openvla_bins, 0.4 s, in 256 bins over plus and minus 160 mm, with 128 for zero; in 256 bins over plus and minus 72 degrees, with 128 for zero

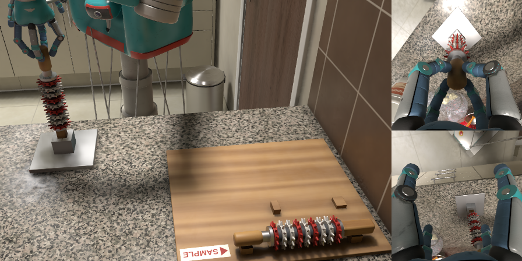R -431 -311 1089, 0 81 59, 71 41 -57, 126, tips 0 -73 123, 72 0 123, 0 72 123, -72 0 123. L -350 -178 916, 0 81 59, 99 -8 12, 27, tips 0 20 122, 19 0 122, 0 -21 122, -21 0 123. Base. Camera 1568, 0 -81 -59

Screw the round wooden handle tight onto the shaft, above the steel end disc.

128 128 128 128 128 128 255 128 128 128 128 128 128 128 128 128 128 128 128 128 128 128 128 128 128 82 128 132 129 132 128 129 128 124 129 124 128 129 128 128 128
